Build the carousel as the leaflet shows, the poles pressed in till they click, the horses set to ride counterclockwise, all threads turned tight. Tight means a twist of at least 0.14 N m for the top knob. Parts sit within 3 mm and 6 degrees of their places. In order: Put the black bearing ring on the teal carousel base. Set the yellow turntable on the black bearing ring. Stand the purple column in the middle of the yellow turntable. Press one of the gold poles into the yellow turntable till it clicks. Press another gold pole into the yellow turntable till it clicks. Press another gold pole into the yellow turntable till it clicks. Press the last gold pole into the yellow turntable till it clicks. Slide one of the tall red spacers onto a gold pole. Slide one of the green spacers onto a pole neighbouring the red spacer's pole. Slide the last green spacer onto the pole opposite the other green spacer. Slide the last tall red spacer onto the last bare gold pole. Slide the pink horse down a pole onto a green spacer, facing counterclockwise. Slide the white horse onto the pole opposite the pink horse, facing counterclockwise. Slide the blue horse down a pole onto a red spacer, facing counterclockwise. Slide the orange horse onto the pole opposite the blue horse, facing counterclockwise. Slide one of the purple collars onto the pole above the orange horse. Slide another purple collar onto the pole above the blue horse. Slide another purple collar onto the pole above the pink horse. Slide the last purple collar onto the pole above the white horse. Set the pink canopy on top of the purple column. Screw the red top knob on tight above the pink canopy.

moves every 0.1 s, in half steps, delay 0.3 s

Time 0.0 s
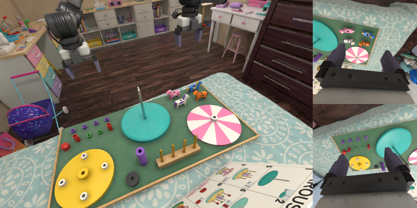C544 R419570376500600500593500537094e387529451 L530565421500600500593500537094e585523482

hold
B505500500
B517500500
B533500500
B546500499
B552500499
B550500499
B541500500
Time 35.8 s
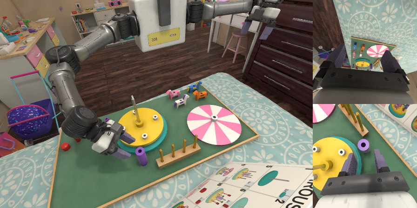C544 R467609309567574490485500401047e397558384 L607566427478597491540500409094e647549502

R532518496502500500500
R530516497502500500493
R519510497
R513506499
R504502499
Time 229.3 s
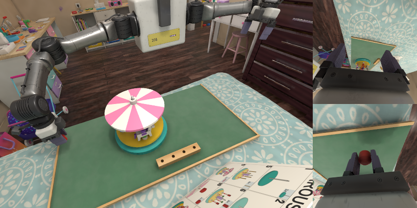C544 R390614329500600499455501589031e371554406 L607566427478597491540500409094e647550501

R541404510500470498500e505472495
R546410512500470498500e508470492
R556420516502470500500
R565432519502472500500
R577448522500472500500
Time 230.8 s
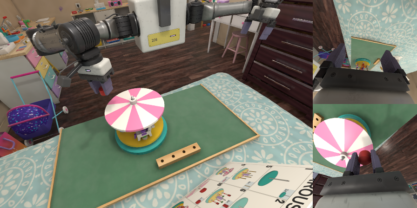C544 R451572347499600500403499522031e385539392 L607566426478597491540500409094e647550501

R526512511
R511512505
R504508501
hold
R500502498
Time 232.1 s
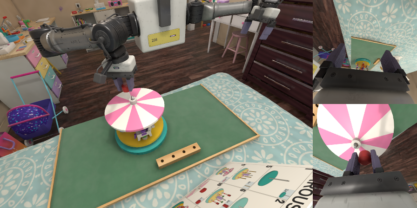C544 R464574351499600500401499515031e392539388 L607566427478597491540500409094e647550501

R518504480
R515506483
R511506488
R506506493
R501508496
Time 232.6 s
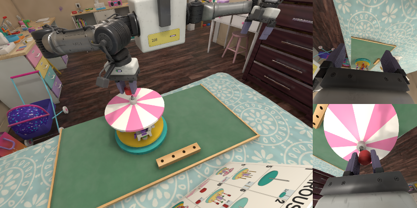C544 R468576347500600500401500515031e396540385 L608566426478597491540500409094e647550501

R500510500
R500510500
R500512500
R500512500
R500508500
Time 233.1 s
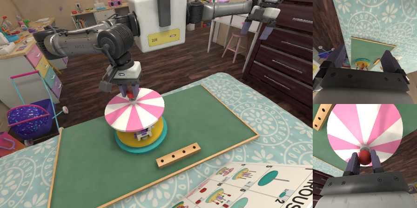C544 R469578346500600500401500515031e397540384 L607566427478597491540500409094e647550501

R500504500
hold
hold
R500502500500542500500e500490502
R500502500500586500500
R500502500500604500500
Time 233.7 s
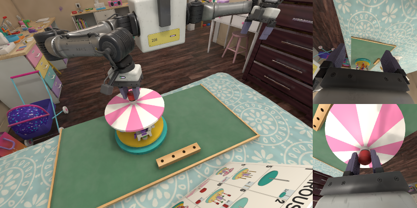C544 R469580346500600500401500515031e397541384 L607566426478597491540500409094e647550501

R500502500500604500500
R500502500500604500500e498496501
R500502500500604500500
R500502500500604500500
R500502500500602500500e500492502
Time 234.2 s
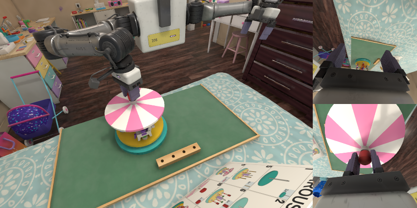C544 R469580346500600500442500581031e397540384 L607566427478597491540500409094e647550501

R500502500500602500500
R500502498500604500500
R500502498500604500500
R500502498498604500500e498496501
R500502498498602500500
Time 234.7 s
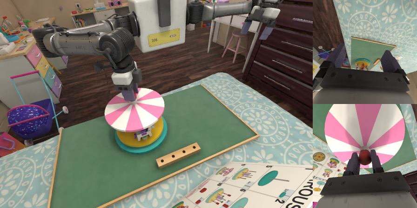C544 R469580346500600500534500594031e397538384 L607566427478597491540500409094e647550501

R500502498500604500500
R500502498500604500500e500492502
R500502498498604500500
R499502498500604500500
R499502498500604500500
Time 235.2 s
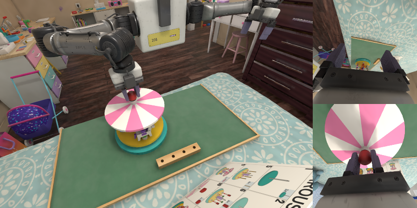C544 R469580346500600500594500533031e397538384 L607566427478597491540500409094e647550501

R499502498500602500500e500492502
R499502498500602500500
R499502498500604500500
R499502498500604500500
R498502500500604502500e500490502
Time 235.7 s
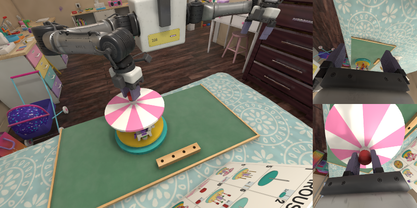C544 R469580346500600500575500434031e397536385 L608566427478597491540500409094e647550501

R498502500500596502500
R498502500500560500500
R498502500500522500500
hold
hold
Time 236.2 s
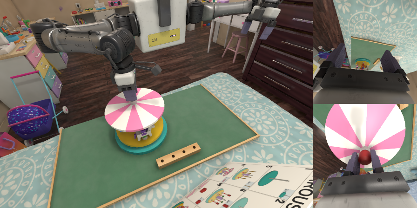C544 R469580346500600500493500400031e397534385 L608566426478597490540500409094e647550501

R498502500500500500511
hold
hold
hold
R500500500500492500500
R500500500500454500500
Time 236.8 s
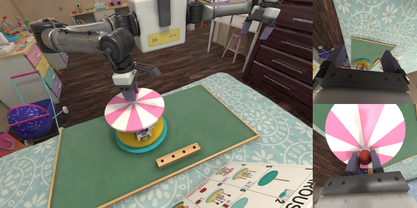C544 R469580346500600500489500401036e397535385 L608566427478597491540500409094e647550501

R500500500500414500500
R500500500500396500500e502500499
R500500500500392500500
R502500500498392500500
R500500500500392500500
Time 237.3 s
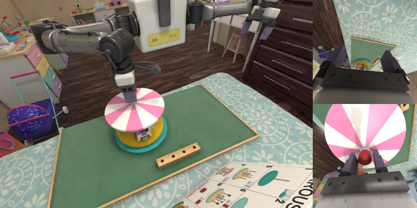C544 R469580346500600500531501405042e397535385 L607566427478597491540500409094e647550501

R500500500500392500500e500502500
R500500500500392500500
R500500500500392500500
R500500500500392500500
R500500500500392500500e500500500
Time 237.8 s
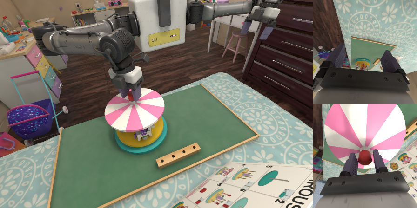C544 R469580346500600500597500477042e397537385 L608566427478597491540500409094e647550501

R500500500500392500500
R500500498500392500500
R500500500500392500500
R500500500498392500500e500500500
R500500500498392500500
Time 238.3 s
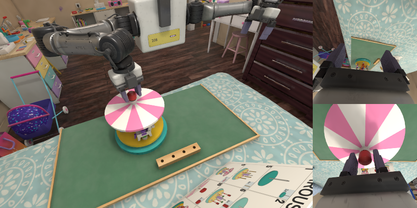C544 R469580346500600500571500571042e397539385 L607566427478597491540500409094e647550501

R500500500500392500500
R500500500500392502500
R500500500500392502500e500500500
R500500500500392500500
R500500500500392500500
